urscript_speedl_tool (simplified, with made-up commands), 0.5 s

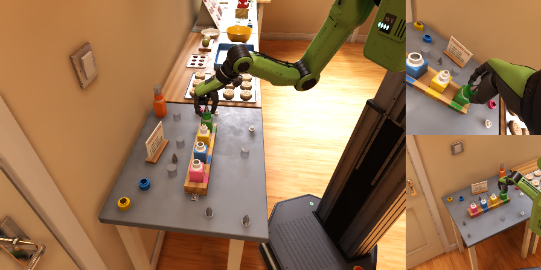R 0 540 752, 0 100 0, -99 0 12, 13, tips 5 25 125, 25 63 126, 6 44 70, -10 42 62. Base. Camera 657, -1 65 76, 100 2 0

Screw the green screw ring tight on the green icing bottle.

speedl(in_tool([0.000, 0.000, 0.000, 0.00, 0.00, 0.00]), a=5)
rq_move(250)
set_thumb([0.003, -0.019, 0.001])
set_index([-0.009, 0.022, 0.006])
set_middle([0.000, 0.000, 0.000])
set_ring([0.000, 0.000, 0.000])
set_base([0.000, 0.000, 0.000])
